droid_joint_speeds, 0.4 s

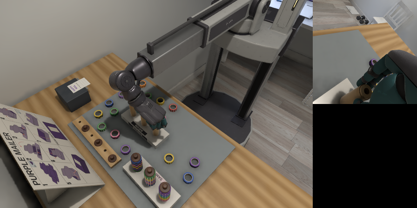R joints 9 88 240 34 -102 -110, 718 -4 110, -1 -1 -100, -24 97 0, 19, tips 14 30 122, 24 63 123, 7 64 123, -8 31 75, -17 31 67. Torso joints 701. Base. Camera 1087 303 805, -49 -41 -77, -62 78 -1

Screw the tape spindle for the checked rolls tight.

[0.00, -0.01, -0.233, -0.12, 1.27, 1.79, 0.97, 0.000, 0.013, -0.004, 0.000, -0.007, 0.000, -0.001, -0.010, -0.003, 0.001, -0.003, -0.011, 0.001, -0.001, -0.014, 0.000, 0.000, 0.000, 0.000]
